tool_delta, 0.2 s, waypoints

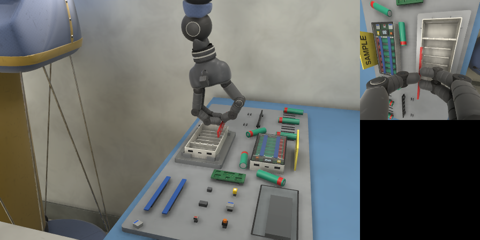R 116 355 914, 28 96 0, -91 27 30, 0, tips 0 -12 159, 15 8 160, -15 8 160. Base. Camera 433, 0 36 93, 100 0 0

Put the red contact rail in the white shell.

R513504503501499500500t500503498i500498498m500497498 B500500500
